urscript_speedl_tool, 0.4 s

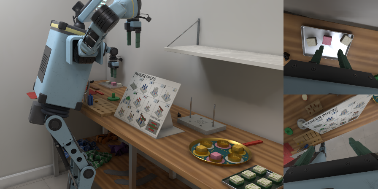R -44 161 1676, 0 100 0, 40 0 -92, 110. L -231 515 2559, 0 100 -1, 52 -1 -85, 45. Base. Camera 603, 0 25 97, 100 -2 0

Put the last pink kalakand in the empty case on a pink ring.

speedl(in_tool([0.000, 0.000, 0.000, 0.00, 0.00, 0.00]), a=5) # right
rq_move(0) # right
speedl(in_tool([0.020, -0.038, 0.060, -0.01, 0.00, -0.06]), a=5) # left
rq_move(151) # left
set_base([0.000, 0.000, 0.000])
